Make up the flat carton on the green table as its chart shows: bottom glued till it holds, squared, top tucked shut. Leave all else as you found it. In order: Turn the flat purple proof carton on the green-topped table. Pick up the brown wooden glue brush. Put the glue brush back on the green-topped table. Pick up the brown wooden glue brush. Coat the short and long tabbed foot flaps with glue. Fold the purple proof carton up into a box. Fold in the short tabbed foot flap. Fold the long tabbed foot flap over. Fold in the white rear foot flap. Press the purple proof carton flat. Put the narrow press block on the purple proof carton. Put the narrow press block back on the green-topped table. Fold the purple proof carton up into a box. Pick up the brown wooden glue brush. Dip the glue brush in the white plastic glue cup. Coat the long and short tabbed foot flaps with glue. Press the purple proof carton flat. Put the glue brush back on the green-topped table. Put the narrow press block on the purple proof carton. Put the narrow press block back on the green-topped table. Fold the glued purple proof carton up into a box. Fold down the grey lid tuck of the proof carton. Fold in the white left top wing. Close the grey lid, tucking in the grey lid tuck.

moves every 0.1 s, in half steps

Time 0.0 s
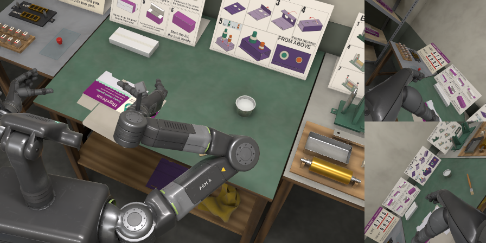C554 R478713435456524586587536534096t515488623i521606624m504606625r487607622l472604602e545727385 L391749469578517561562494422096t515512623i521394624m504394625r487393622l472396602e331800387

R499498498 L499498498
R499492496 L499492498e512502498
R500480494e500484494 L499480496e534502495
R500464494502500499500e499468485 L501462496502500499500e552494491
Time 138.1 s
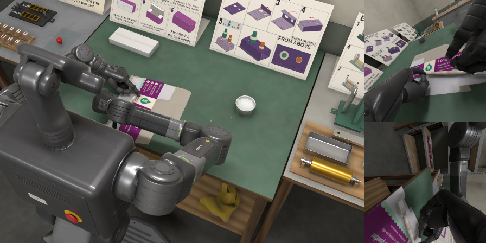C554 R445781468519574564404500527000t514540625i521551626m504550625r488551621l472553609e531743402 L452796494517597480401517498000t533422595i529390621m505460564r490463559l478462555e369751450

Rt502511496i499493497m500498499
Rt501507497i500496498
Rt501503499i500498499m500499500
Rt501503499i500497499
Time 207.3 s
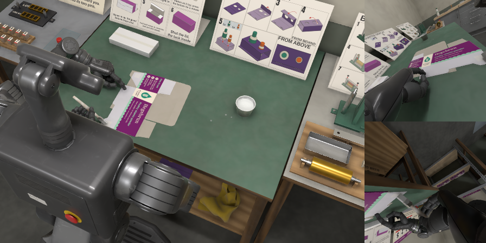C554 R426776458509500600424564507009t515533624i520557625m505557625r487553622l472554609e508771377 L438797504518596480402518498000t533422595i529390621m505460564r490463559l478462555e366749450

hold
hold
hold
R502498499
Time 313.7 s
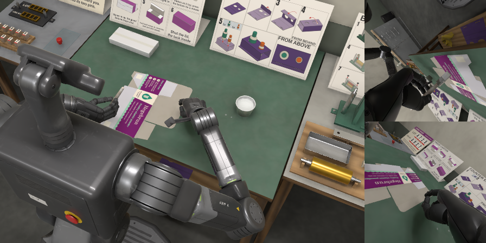C554 R515779453491598519486480597000t532578595i528609622m505540564r490538559l478537554e549757351 L450762457564523573438460567008t515466624i521442625m504444625r487449621l472446609e337755407

R572440442 L521490508458490496500e542532524
R572438442 L522488509458488496500
R572438442 L523490507458488496500
R572440442 L523490507458488496500
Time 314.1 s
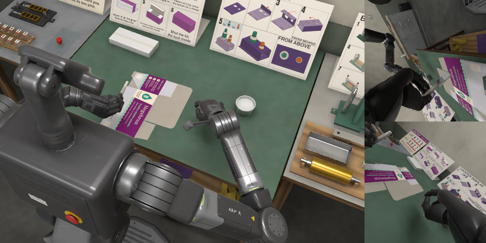C554 R529767441491598519486480597000t532578595i528609622m505540564r490538559l478537554e560745339 L454761458560541569432481571008t515466624i521442625m504444625r487449621l472446609e345761412

R572438442e539422428 L521490508458490496500
R570438442 L520488510460490495500
R569440445 L520490510460490495500
R550456461 L520490510458488496500
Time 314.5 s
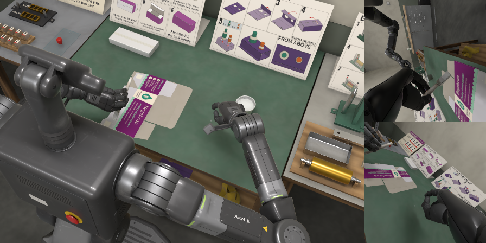C554 R542756430491598519486480597000t532578595i528609622m505540564r490538559l478537554e567729325 L458759459557557559427502568008t515466624i521442625m504444625r487449621l472446609e352764418

R525478482 L522490509458488496500
L520492510458488496500e543514517
L521492512458490496500
L519492513458490496500
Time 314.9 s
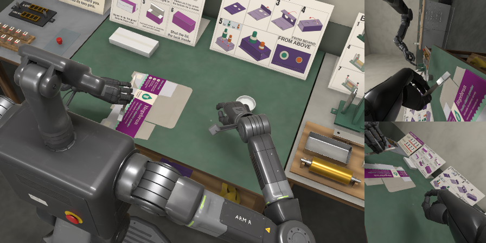C554 R544755429491598518486480597000t532578595i528609622m505540564r490538559l478537554e568724322 L462758460555570546423522559008t515466624i521442625m504444625r487449621l472446610e360767422

L519490511460488495500
L520490510460488495500
L520490510460488495500
L513494509471492496500
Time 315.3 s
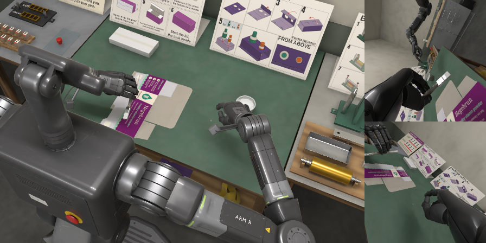C554 R544755429491598518486481597000t532578595i528609622m505540564r490538559l478537554e568724322 L466757461554578530419538545008t515466624i521442625m504444625r487449621l472446609e367768425

L504498505486496498500
hold
Lt502488497m500505497
hold
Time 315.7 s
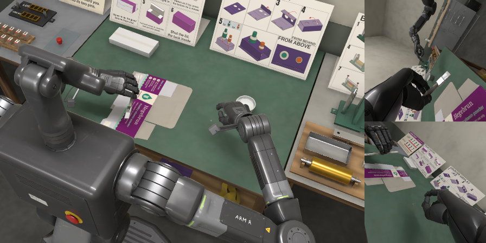C554 R544755429491598518486481597000t532578595i528609622m505540564r490538559l478537554e568724322 L466757461554579528419540543008t516466624i521442625m504444624r487449621l472446609e368768425

hold
hold
R497500504
L496500502
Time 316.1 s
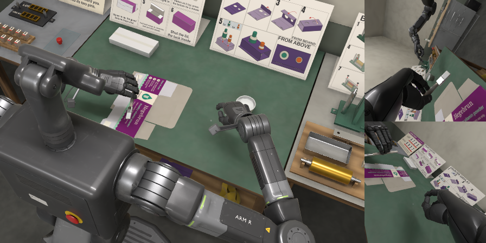C554 R544755429491598518486481597000t532578595i528609622m505540564r490538559l478537554e568724322 L466757461554579528419540543008t516466625i521442625m504445624r487449621l472446609e368768425

R497500504
hold
L498498501
hold
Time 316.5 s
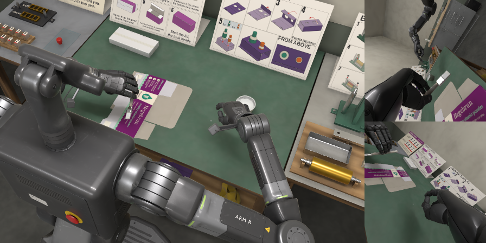C554 R543755429491598518486481597000t532578595i528609622m505540564r490538559l478537554e568724322 L466757462554579528419540543008t516466625i521442625m504445624r487449621l472446609e368768425

Lt500488496i500507498m500503499 B500499500
B500491500
B500479500
B500466501
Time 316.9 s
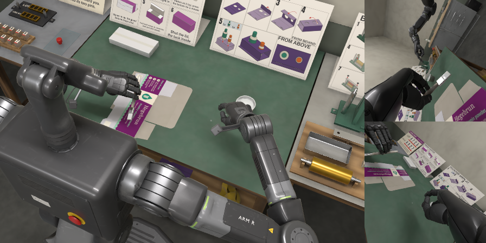C554 R547754428492598518486481597000t532578595i528609622m505540564r490538559l478537554e571724321 L469757460555579528419541543008t516466625i521442625m504444624r487449621l472446609e371768424

B500455501
B500447501
B500443500
B500443500
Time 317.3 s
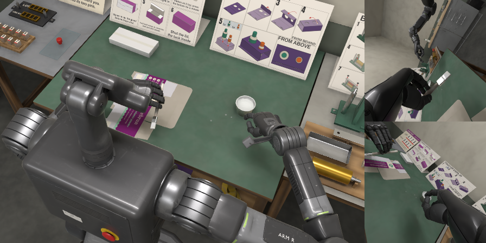C554 R568755418491598518486481597000t532578595i528609622m505540564r490538559l478537554e590724312 L490757450554579528419540543008t516466625i521442625m504444624r487449621l472446609e389768415

B500446501
B500452501
B500461501
B500473500
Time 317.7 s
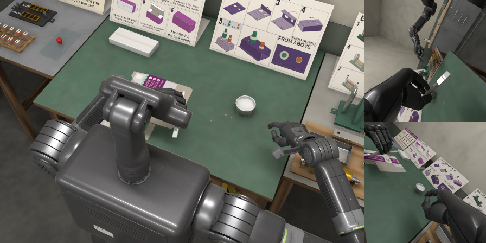C554 R585755410491598518486481597000t532578595i528609622m505540564r490538559l478537554e608725304 L507757442554579529419540543008t516466625i521442625m504444624r487449621l472446609e407768406

B500487500
hold
hold
Lt499489496
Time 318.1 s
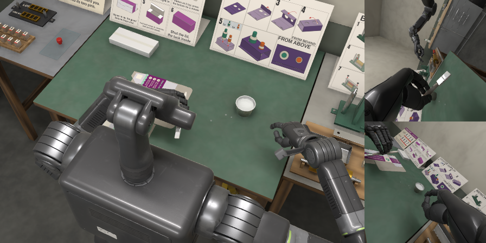C554 R585755410491598518485481597000t532578595i528609622m505540564r490538559l478537554e611725303 L507757442554579528419540543008t516466624i521442625m504444624r487449621l472446609e409768404

hold
hold
hold
hold
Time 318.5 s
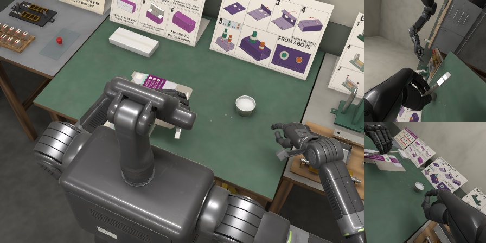C554 R586755409491598518486481597000t532578595i528609622m505540564r490538559l478537554e611724302 L508757441554579528419540543008t515466624i521442625m504444624r487449621l472446609e410768405

hold
hold
hold
hold
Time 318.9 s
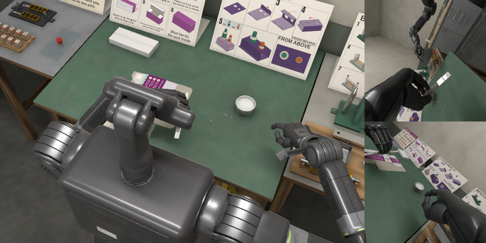C554 R586755409491598518486481597000t532578595i528609622m505540564r490538559l478537554e611724302 L508757441554579528419540543008t515466624i521442625m504444624r487449621l472446609e410768405

hold
hold
hold
hold
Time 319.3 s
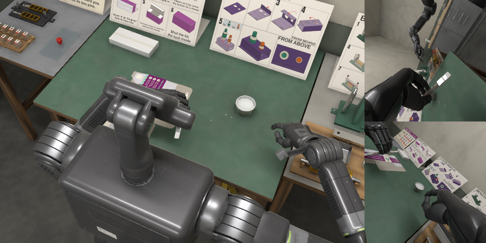C554 R586755409491598518486481597000t532578595i528609622m505540564r490538559l478537554e611724302 L508757441554579528419540543008t515466624i521442625m504444624r487449621l472446610e410768405

hold
hold
hold
hold
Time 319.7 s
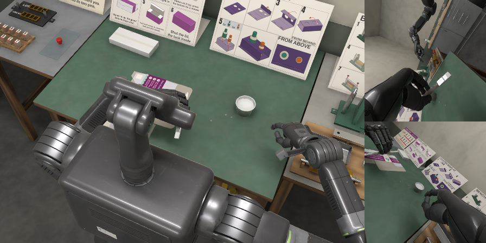C554 R586755409491598518486481597000t532578595i528609622m505540564r490538559l478537554e611724302 L508757441554579528419540543008t515466624i521442625m504444624r487449621l472446610e410768405

hold
hold
hold
hold
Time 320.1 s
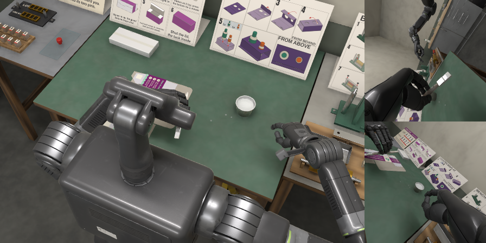C554 R586755409491598518486481597000t532578595i528609622m505540564r490538559l478537554e611724302 L508757441554579528419540543008t515466624i521442625m504444624r487449621l472446609e410768405

hold
hold
Lt501488497i499507497
hold
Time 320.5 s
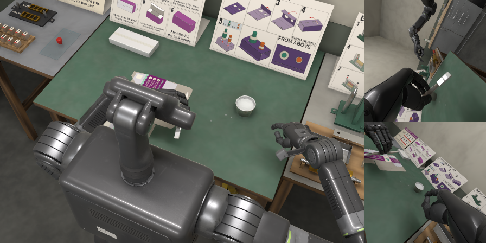C554 R586755409491598518486481597000t532578595i528609622m505540564r490538559l478537554e611724302 L508757441554579528419540543008t515466624i521442625m504444624r487449621l472446609e410768405

hold
hold
hold
hold
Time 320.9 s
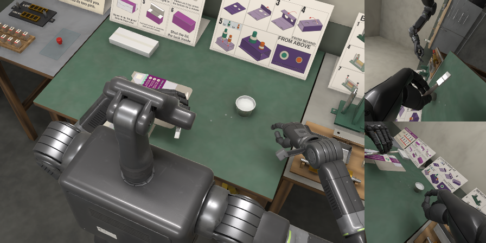C554 R586755409491598518486481597000t532578595i528609622m505540564r490538559l478537554e611724302 L508757441554579528419540543008t515466625i521442625m504444624r487449621l472446609e410768405

hold
hold
hold
hold
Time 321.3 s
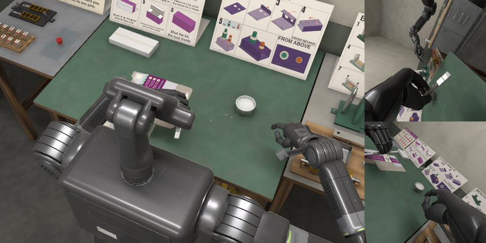C554 R586755409491598518486481597000t532578595i528609622m505540564r490538559l478537554e611724302 L508757441554579528419540543008t515466625i521442625m504444624r487449621l472446610e410768405

L514504498500512509500
L529508495500524518500
L539508495498532525500
L541510494499534527500
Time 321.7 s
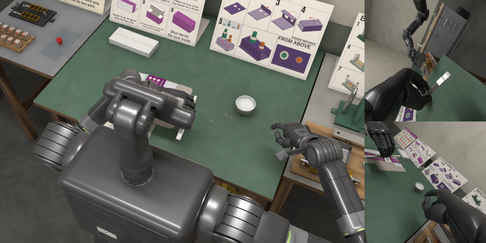C554 R586755409491598518486481597000t532578595i528609622m505540564r490538559l478537554e611724302 L513759440548585521422531555008t515466625i521442625m504444624r487449621l472446609e415766413

L540510492499534527500
L540510490498534525500
L538508491498534525500
L538508491498534525500
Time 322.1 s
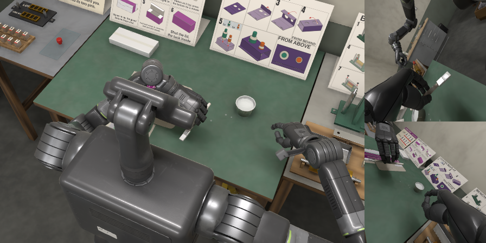C554 R586755410491598518486481597000t532578595i528609622m505540564r490538559l478537554e611724302 L521761438536593510433519571008t515466625i521442625m504444624r487449621l472446609e427760425

L539510493499534527500
L540510492498532525500
L540510490498532525500
L539510488498534525500e576456530
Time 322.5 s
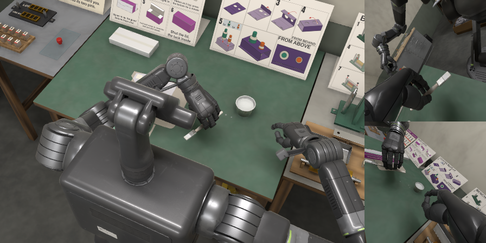C554 R586755410491598518486481597000t532578595i528609622m505540564r490538559l478537554e611724302 L528764436522598503447509585008t515466625i521442625m504444624r487449621l472446610e442753432

L541514488500534524500e575446533
L543520489500534524500e574440530
L543528489499530522500e569444520
L541536488500526520500e567450511
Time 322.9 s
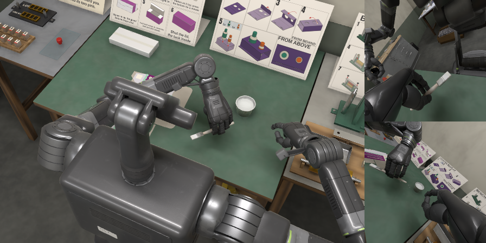C554 R586755410491598518486481597000t532578595i528609622m505540564r490538559l478537554e611725302 L536769434506600500466502594008t515466625i521442625m504444624r487449621l472446610e456742438

L533546486500518513500e552466502
L527552487502512508500e540484492
L520554491e529504486
L518554491e523514483
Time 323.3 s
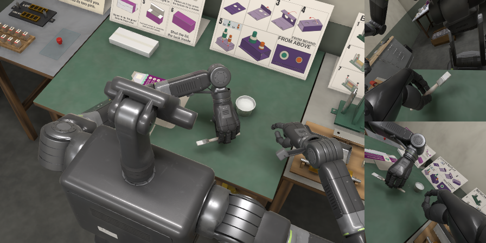C554 R586755410491598518486481597000t532578595i528609622m505540564r490538559l478537554e611724303 L541779432500600500473500596008t515466625i521442625m504444624r487449621l472446609e465738437

L517558490500500500500e520516482
L517554490
L510540493
L503524496
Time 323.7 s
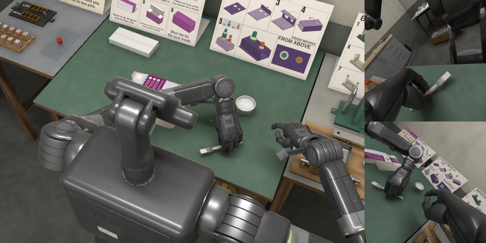C554 R586755410491598518486481597000t532578595i528609622m505540564r490538559l478537554e611725303 L544789430500600500473500596008t515466625i521442625m504444624r487449621l472446609e468741434

L497514499
L497512499
L498512501
L500510500
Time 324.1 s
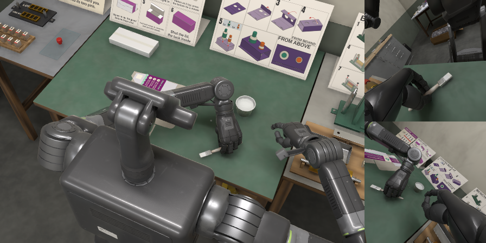C554 R586755410491598518485481597000t532578595i528609622m505540564r490538559l478537554e611725303 L544791430500600500473500596008t515466625i520443625m504444624r487449620l472446609e468742433

hold
L497504499
hold
hold
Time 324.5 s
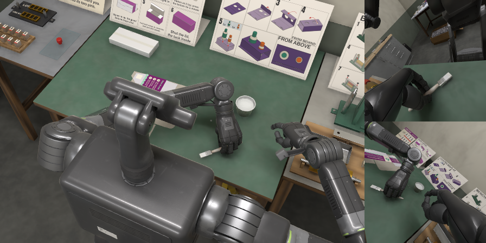C554 R586755410491598518485481597000t532578595i528609622m505540564r490538559l478537554e611725303 L544791430500600500473500596008t516466625i520443625m504444624r487449620l472446609e468742433

L498498501500500500500
hold
hold
hold
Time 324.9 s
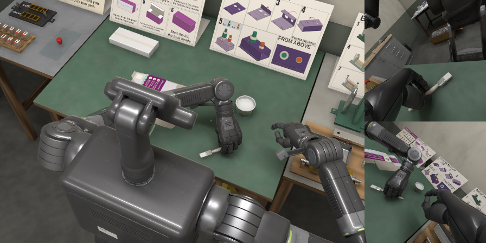C554 R586755410491598518486481597000t532578595i528609622m505540564r490538559l478537554e611725303 L544791430500600500473500596007t516466625i520443625m504444624r487449620l472446609e468742433

hold
hold
hold
hold
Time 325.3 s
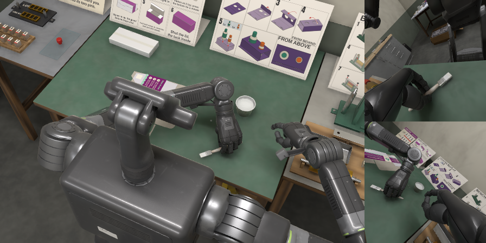C554 R586755410491598518486481597000t532578595i528609622m505540564r490538559l478537554e611725303 L544791430500600500473500596007t516466625i520443625m504444624r487449620l472446609e468742433

Lt499488496i500506498m500502499
Lt500494498i500503499m500501499
Lt500501500i499500500m501500500
Li500499500m500499500r500499500l500499500
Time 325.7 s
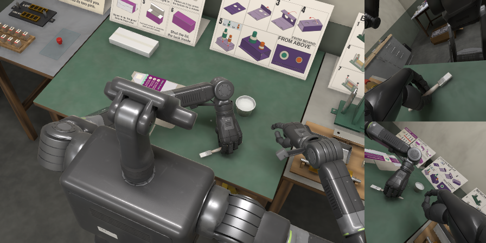C554 R586755410491598518486481597000t532578595i528609622m505540564r490538559l478537554e611725303 L544791430500600500473500596010t515467625i520442625m504443624r487449620l472445609e468742433

Lt500502500i500498500m500498500r500498500l500498500
Lt500502500i500498500m500498500r500497500l500497500
Lt500503500i500497500m500497500r500496500l500496500
Lt500507499i500491500m500491500r500486501l500490500
